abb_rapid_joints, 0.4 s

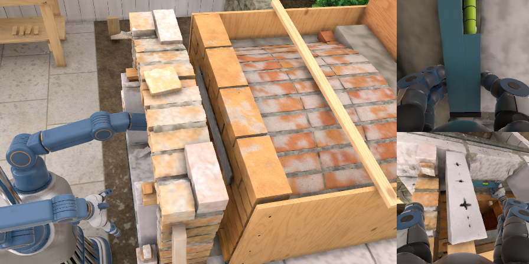R joints -3 -22 0 122 -6 48 -97, 364 -213 346, 53 25 -81, -17 97 18, 115, tips 0 -72 115, 15 71 117, -15 71 118. L joints -4 70 -22 38 11 72 -4, 664 184 40, 3 -17 -99, -100 -6 -2, 44, tips 0 34 115, 15 -32 117, -15 -32 117. Torso joints 300. Camera 442 -788 1513, 20 59 -78, 97 -21 9
T_ROB_R: MoveAbsJ [-3.0,-22.0,0.3,122.2,-5.7,47.8,-96.9], vmax, fine, tool0;
T_ROB_R: g_MoveTo 114.6;
T_ROB_R: Set_thumb [0.0,-72.1,115.3];
T_ROB_R: Set_index [15.1,70.5,117.5];
T_ROB_R: Set_middle [-15.1,70.8,117.5];
T_ROB_L: MoveAbsJ [-3.5,69.8,-22.1,37.8,11.1,71.5,-4.2], vmax, fine, tool0;
T_ROB_L: g_MoveTo 43.5;
T_ROB_L: Set_thumb [0.0,34.3,114.7];
T_ROB_L: Set_index [14.6,-32.0,117.0];
T_ROB_L: Set_middle [-15.1,-31.7,116.5];
Set_torso [299.7];

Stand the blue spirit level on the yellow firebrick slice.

T_ROB_R: Set_index [15.1,70.1,117.2];
T_ROB_R: Set_middle [-15.1,70.7,117.6];
T_ROB_L: MoveAbsJ [-4.3,67.6,-22.1,38.3,10.9,73.4,-3.8], vmax, fine, tool0;
T_ROB_L: g_MoveTo 28.7;
T_ROB_L: Set_thumb [0.0,12.9,105.0];
T_ROB_L: Set_index [15.0,-13.5,109.7];
T_ROB_L: Set_middle [-14.7,-13.4,109.0];
